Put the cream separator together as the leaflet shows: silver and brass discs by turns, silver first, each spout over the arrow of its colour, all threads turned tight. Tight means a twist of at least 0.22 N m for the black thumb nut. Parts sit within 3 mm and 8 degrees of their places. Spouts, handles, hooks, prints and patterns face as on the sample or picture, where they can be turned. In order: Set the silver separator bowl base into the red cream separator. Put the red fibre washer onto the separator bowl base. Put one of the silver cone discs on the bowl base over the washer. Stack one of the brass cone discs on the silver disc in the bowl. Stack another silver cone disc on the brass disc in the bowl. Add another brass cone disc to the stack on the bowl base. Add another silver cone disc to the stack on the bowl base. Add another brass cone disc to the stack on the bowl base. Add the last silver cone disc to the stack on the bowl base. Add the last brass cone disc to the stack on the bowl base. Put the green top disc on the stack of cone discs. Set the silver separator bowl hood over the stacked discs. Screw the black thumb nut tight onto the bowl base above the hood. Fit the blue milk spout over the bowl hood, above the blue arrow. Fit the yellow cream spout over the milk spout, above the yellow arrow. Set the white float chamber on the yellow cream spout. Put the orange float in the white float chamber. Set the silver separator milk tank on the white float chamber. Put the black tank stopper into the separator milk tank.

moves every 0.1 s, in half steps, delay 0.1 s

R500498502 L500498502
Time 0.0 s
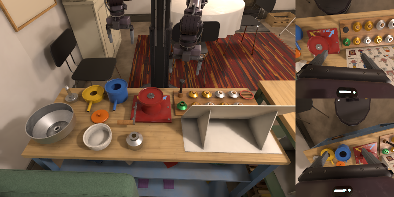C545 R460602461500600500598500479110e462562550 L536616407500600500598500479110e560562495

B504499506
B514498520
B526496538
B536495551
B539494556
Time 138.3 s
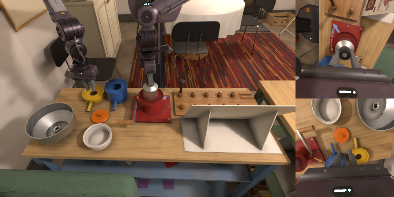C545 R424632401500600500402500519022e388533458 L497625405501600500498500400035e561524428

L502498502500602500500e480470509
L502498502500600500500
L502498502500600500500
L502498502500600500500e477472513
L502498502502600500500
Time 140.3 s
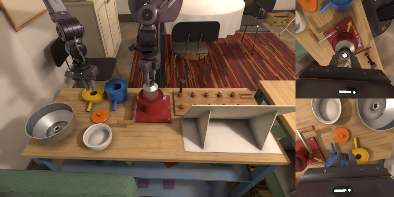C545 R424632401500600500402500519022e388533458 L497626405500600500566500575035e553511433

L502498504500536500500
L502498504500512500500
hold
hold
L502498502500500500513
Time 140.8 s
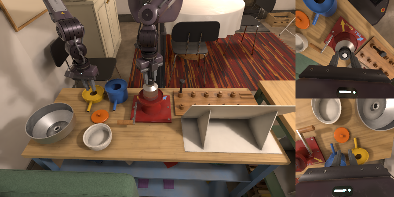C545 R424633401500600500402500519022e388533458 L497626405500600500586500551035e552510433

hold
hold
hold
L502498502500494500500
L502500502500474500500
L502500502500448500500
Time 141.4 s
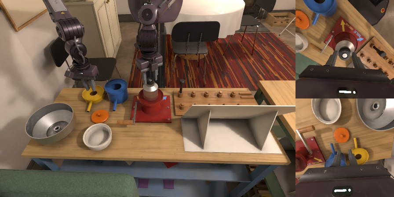C545 R424632401500600500402500519022e388533458 L497626406500600500585500552048e552510433

L502500502500424500500
L502498502500408500500
L504498502500400500500
L504498502498398500500
L502500502498398500500
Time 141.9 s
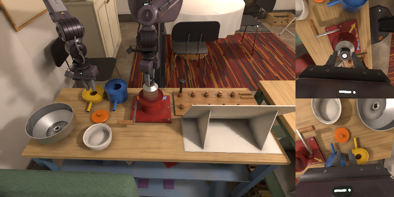C545 R424632401500600500402500519022e388533458 L497626405500600500529500596048e557516430

L502500502500400500500
L502498502500400500500
L502498502500398500500
L502500502500398500500
L504500502500400500500
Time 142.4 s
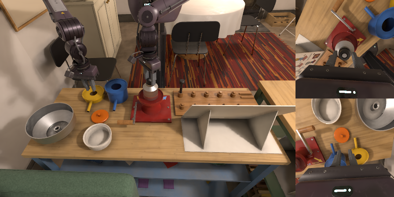C545 R424632401500600500402500519022e388533458 L497626405500600500437500578048e561525427

L502498504498400498500e502520496
L502498502498398498500e492502500
L502498502500398500500e494500500
L502498502500398500500e496500500
L502500502500400500500e496500500
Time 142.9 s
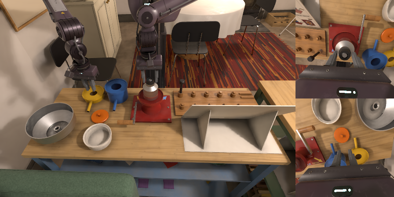C545 R424632401500600500402500519022e388532458 L497626405501600500400501493048e562529427

L502500502498400500500e496502500
L502498502498398500500e498502500
L502498504500398500500e496502500
L502498502500398500500e496502500
L502500502500400500500e496504500
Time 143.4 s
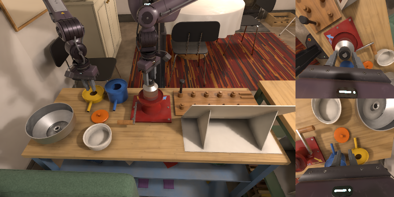C545 R424632401500600500402500519022e388532458 L497626406501600500449501414048e562529427

L502498502500400500500e496502500
L502498502498402500500e498502500
L502498502498414500500
L502498502500434500477e498500500
L504498502500464500500e492488502
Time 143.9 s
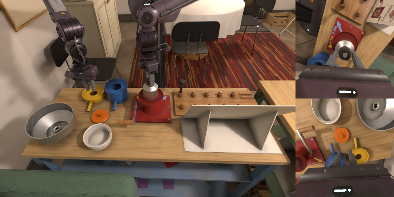C545 R424633401500600500402500519022e388533458 L497626406501600500537500407048e563530426

hold
L500500504
hold
hold
hold
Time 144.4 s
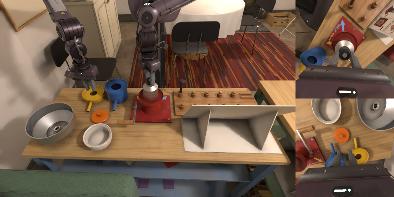C545 R424632401500600500402500519022e388532458 L497626405501600500551500414035e562528427

hold
L502500502500526500500
L502500502500554500500
L502500504500576500500e488478505
L502500504500592500500
L502500502502600500500
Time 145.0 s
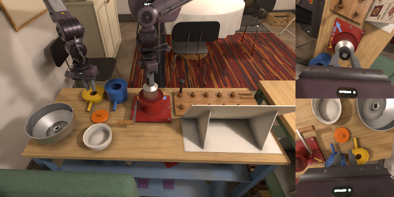C545 R424633401500600500402500519022e388533458 L497626405501600500518500402035e561525427

L502500502502598500500e484474507
L502500504500574500500
L502500504500548500500
L502500502502536500500
L502500502502532500500
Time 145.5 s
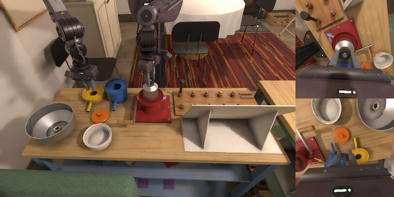C545 R424632401500600500402500519022e388533458 L497626405501600500445500416035e558519429

L502500504500532500500
L502500504500534500500e488488505
L502500504502534500500
L502500504502532500500
L502500504502532500500
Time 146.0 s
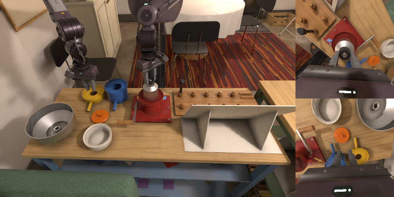C545 R424633401500600500402500519022e388533458 L497626405501600500422500438035e556516430

L502500504502534500500
L502500504502534500500
L502500504502538500500
L502500504502562500500
L502500504500588498500
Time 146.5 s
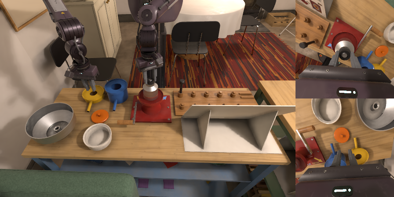C545 R424632401500600500402500519022e388533458 L497626405500600500406500467035e555514431

L502500502500598498500e484492505
L502500502502600500500e494502500
L502500502502602500500e496506498
L502500502500602500500e496504500
L502500502500602500500e496504500
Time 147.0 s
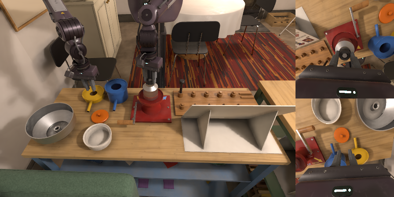C545 R424632401500600500402500519022e388533458 L497626405500600500416500554035e553511433

L502500502500602500500e498506498
L502500502500600500500e498508496
L502500502500596500500e494504498
L502500502500574500500
L502500502500548500500e494504500
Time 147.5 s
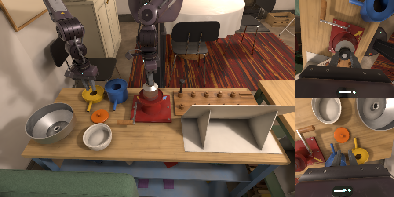C545 R424632401500600500402500519022e388532458 L497626406500600500494500600035e553511433

L502500502500536500500e500512496
L502500502500534500500
L502500502500534500500
L502500502500538500500e496506498
L502500502500560500500e498508496
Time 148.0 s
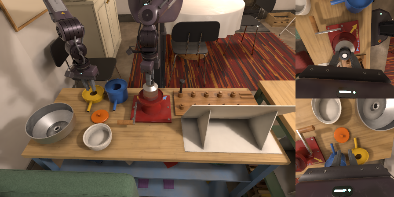C545 R424632401500600500402500519022e388533458 L497626405500600500533500594035e553510433

L502500502500580500500e496508496
L502500502500566500500
L502500502500538500500
L502500502500522500500
L502500502500520500500
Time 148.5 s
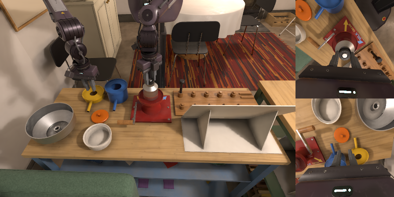C545 R424632401500600500402500519022e388532458 L497626405500600500577500564035e553510433

L502500502500520500500
L502500502500518500500
L502500502500510500500
hold
hold
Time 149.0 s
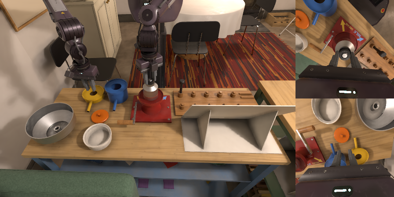C545 R424632401500600500402500519022e388532458 L497626405500600500586500551035e551509434

L502500502500500500513
hold
hold
hold
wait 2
L502498502500486500500
